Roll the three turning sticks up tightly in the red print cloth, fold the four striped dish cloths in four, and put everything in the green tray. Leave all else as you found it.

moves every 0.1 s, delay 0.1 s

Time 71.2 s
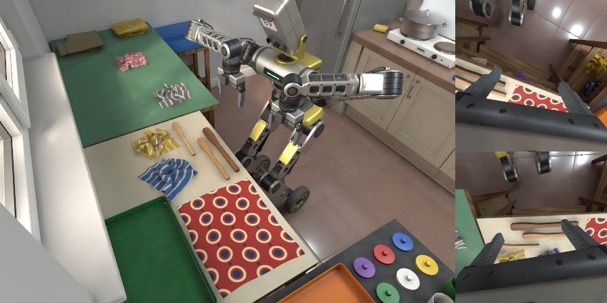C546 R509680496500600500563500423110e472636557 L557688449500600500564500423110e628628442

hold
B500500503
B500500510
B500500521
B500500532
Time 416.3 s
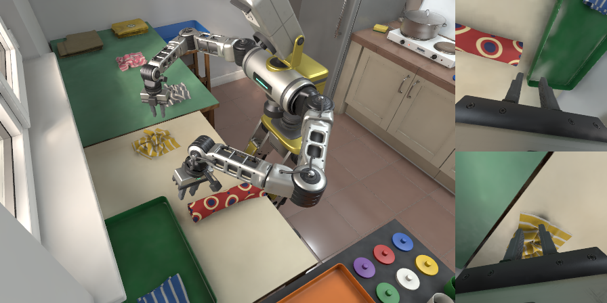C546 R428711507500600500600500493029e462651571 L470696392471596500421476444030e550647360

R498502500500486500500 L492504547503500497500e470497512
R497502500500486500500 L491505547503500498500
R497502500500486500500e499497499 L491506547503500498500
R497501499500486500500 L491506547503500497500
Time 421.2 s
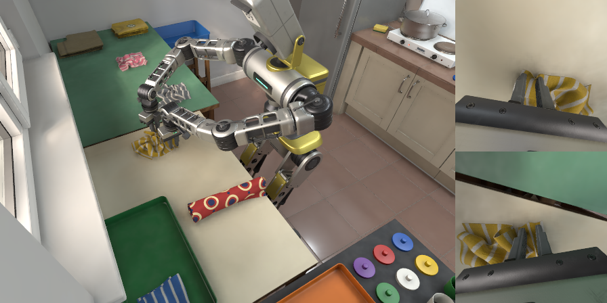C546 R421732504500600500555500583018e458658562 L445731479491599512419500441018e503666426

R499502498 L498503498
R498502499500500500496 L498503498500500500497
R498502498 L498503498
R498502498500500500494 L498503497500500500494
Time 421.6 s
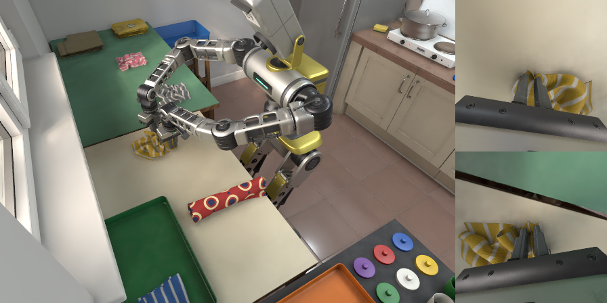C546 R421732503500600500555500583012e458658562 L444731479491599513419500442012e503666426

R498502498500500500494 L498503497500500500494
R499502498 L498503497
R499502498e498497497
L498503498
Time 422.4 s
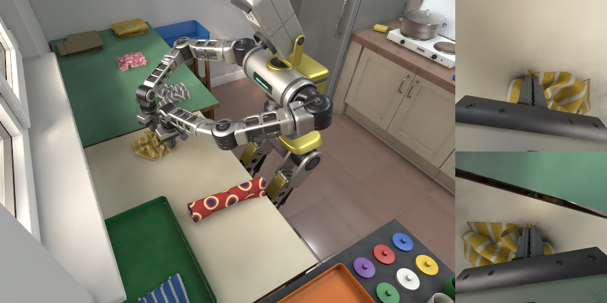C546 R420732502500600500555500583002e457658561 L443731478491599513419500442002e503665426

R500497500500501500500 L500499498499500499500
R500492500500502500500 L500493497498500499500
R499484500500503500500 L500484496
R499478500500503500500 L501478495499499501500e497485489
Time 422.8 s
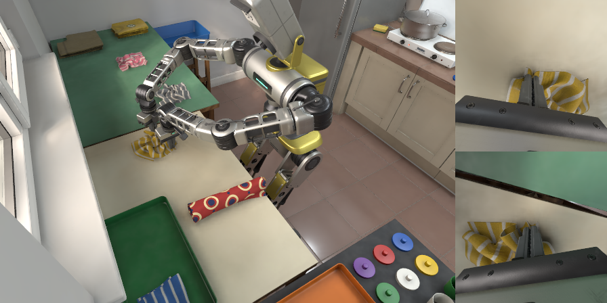C546 R420730502500600500557500582002e457656561 L443729477492599511419500442002e503664425

R499476499500503500500 L501477493498499501500
R499477498499504500500 L501477492498500501500
R498477495499505501500 L500476488498501501500
R497477492499507502500 L499476483497501501500
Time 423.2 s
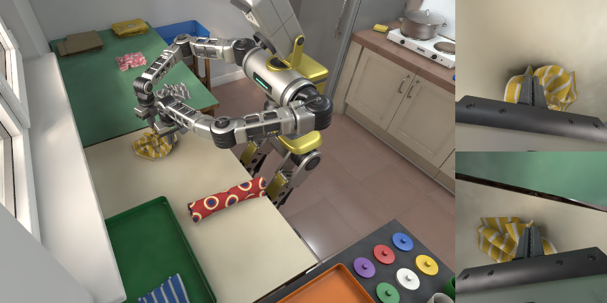C546 R420720501499600499561501579002e457653562 L444719474490599509419497442002e502657420

R496476488498508502500 L498477477497501501500
R495475485498507502500 L497476473497502502500
R494474482498507503500 L496476470497502502500
R494475480498507503500 L496476469497501501500
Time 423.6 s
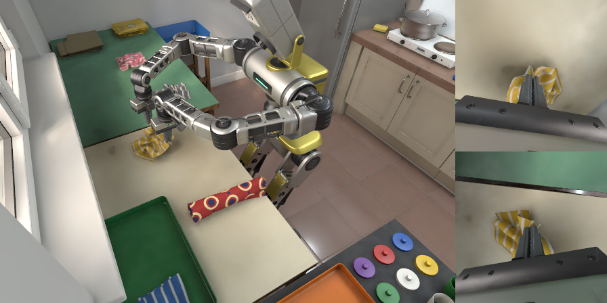C546 R418709496496600497569505572002e456651559 L442709464487599505418492444002e503652412

R494476480498508502500 L495476469497501501500
R494477480498508502500e493489484 L494476469497501502500
R493477480498507503500 L494477469497501502500
R493477480498505503500 L493478470496501502500
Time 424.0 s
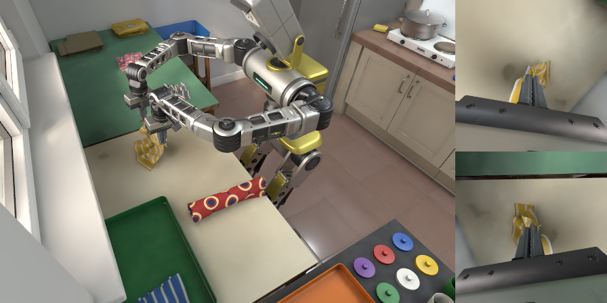C546 R415698487491600495577510563002e453647553 L440698451485599501417488445002e505646404

R492477478498504503500 L492478470496502502500
R491476475497504503500 L490476468496502502500e503483492
R490475473497504503500 L489475465496501502500e504484492
R489475473497504504500 L488475465496501502500e503485495
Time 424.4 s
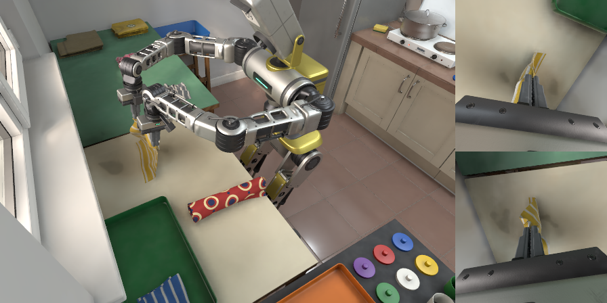C546 R411688477487599492580515558002e450643544 L436688437483598496416483448002e507640400

R489476473497504504500 L488477466496501502500e505487495
R490479475497504503500 L489479469496501502500e504487497
R491481478497504503500 L490481473496501502500e501490500
R492484481497504504500 L491484477496501502500e502492500
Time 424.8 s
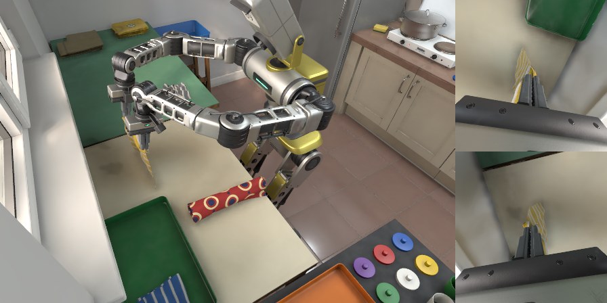C546 R407679466482598489583521552002e449639534 L431679423480597491416478450002e508634399

R494488486497504504500 L493489483496502502500
R496493491498504503500 L496492489496502502500
R498497496499503502500 L498497495
R499499499 L499499498499500501500
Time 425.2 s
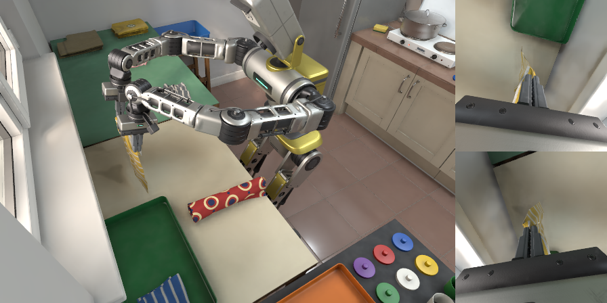C546 R405674461476596487584527546002e449637531 L429674417477596487415473454002e508632399

hold
hold
hold
hold
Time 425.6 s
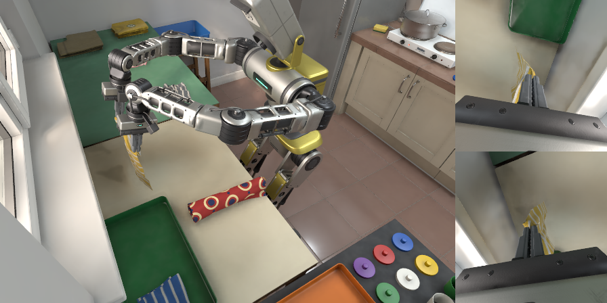C546 R404674461476596487584528546002e449637531 L429674417476596486416473454002e508632399

hold
hold
hold
hold
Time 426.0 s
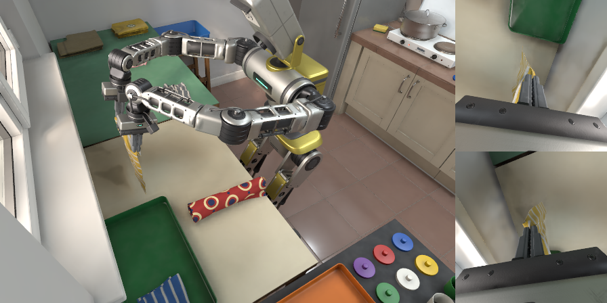C546 R404674461476596487584528546002e449637531 L429674417476596486416473454002e508633399

hold
hold
hold
hold
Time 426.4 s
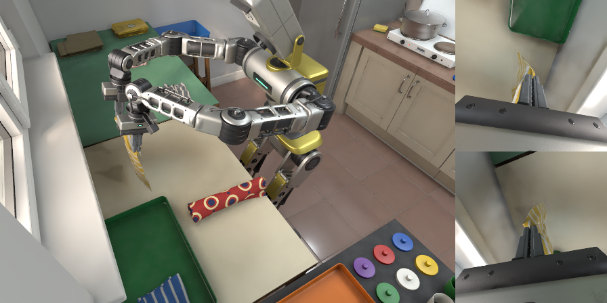C546 R404674461476596487584528546002e449637531 L429674417476596486416473454002e508633399

hold
hold
hold
hold
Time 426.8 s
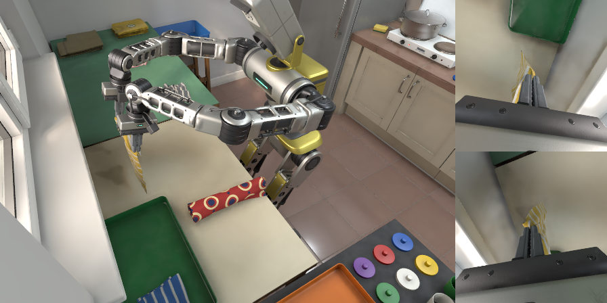C546 R404674461476596487584528546002e449637531 L429674417476596486416473454002e508633399

hold
hold
hold
hold
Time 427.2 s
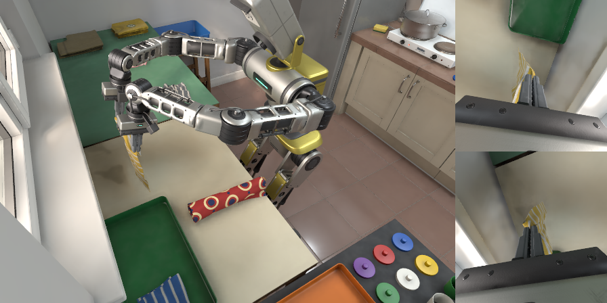C546 R404674461476596487584528546002e449637531 L429674417476596486416473454002e508633399

hold
hold
hold
hold
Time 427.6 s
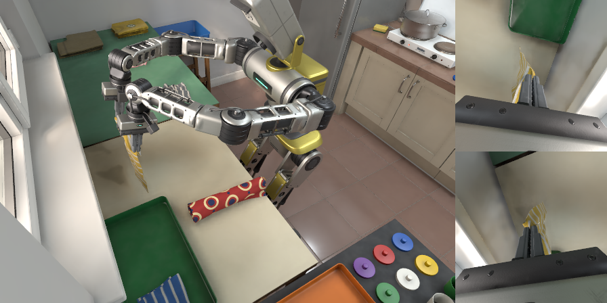C546 R404674461476596487584528546002e449637531 L429674417476596486416473454002e508633399

hold
hold
hold
hold
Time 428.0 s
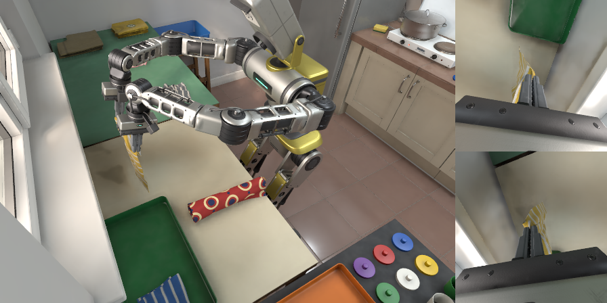C546 R404674461476596487584528546002e449637531 L429674417476596486416473454002e508633399

hold
hold
hold
hold
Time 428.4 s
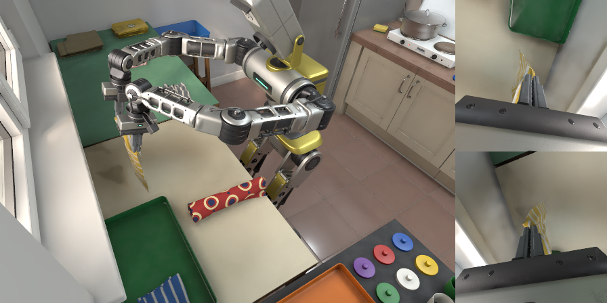C546 R404674461476596487584528546002e449637531 L429674417476596486416473454002e508633399

hold
R501507501 L502508500
R503514503 L505515501
R507517505 L508516503
R512514508500500499500 L512513506500500499500
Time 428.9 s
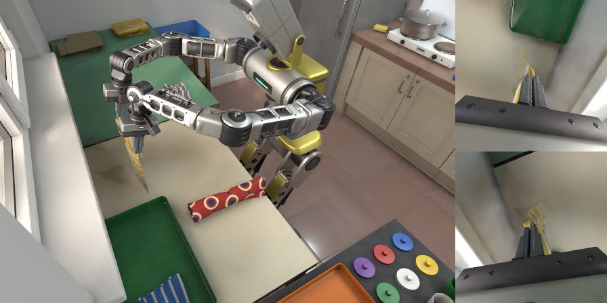C546 R405678461476596487584528546002e449640533 L430678417476596486416473454002e509635396

R518510511501500498500 L518511510501500498500
R522508512502500497500 L522508512502500497500
R525507514502500497500 L525506513502500497500
R526506515502500497500e503499518 L527506515501500497500
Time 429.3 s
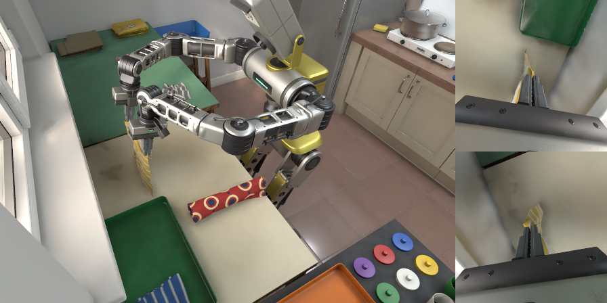C546 R413682466478597489585524547002e450642540 L438682422479597488415476453002e512637391

R527506516502500497500 L527506515501500497500e505500491
R527507515502500497500 L527507515502500496500e505501492
R526510514502500496500 L526510514502500496500e506502492
R524513514502500496500 L524513513501500497500e505505493
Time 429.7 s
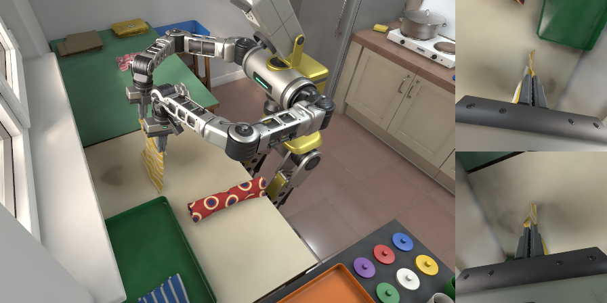C546 R425685472482598491586520547002e451642547 L450685428483598491414481453002e514638387

R523516514501500497500 L523515513501500497500
R523519513501500497500 L523519513502500497500
R522522512502500497500 L523522512502500497500
R522523512502500497500 L522524512502500496500
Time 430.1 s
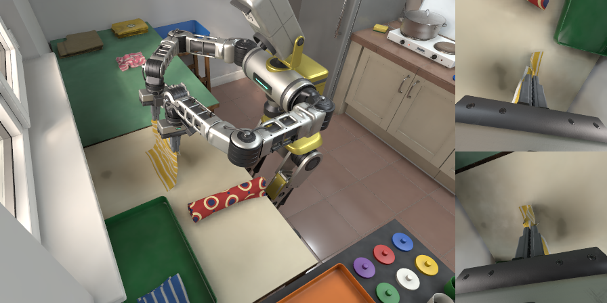C546 R435692478487599493587515547002e453646553 L459692434487599493413485452002e516642385

R521524513502500497500 L522523512
R521524512502500497500 L521523512501500497500
R521523512502500497500 L521523511501500497500
R521524512501500497500 L521524511501500497500
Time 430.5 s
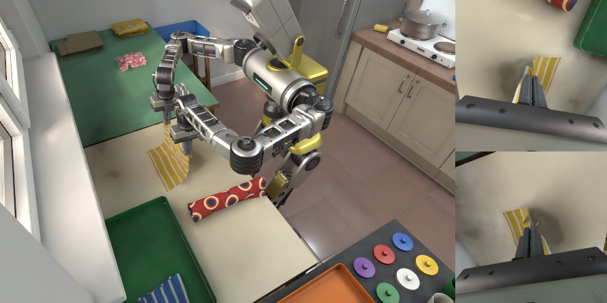C546 R444703483491599495587510548002e455650558 L469702439492599495413490452002e517648384

R520525512501500498500 L521525512501500498500
R520525511501500498500e505507509 L521525512501500498500
R519524511501500498500e505506507 L520525511502500498500
R519524511501500498500e504505505 L518524510502500498500
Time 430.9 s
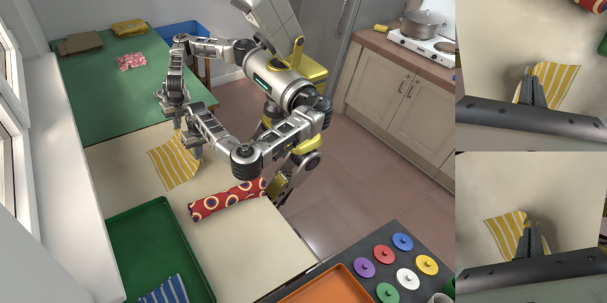C546 R453713488494600497588507548002e457653562 L478713444495600496413493452002e517654383

R517522510502500497500e503507505 L517522509501500497500
R515519509 L516519508501501497500
R514518508501500498500 L514517508501500497500
R512517506501500497500 L512517506501500498500
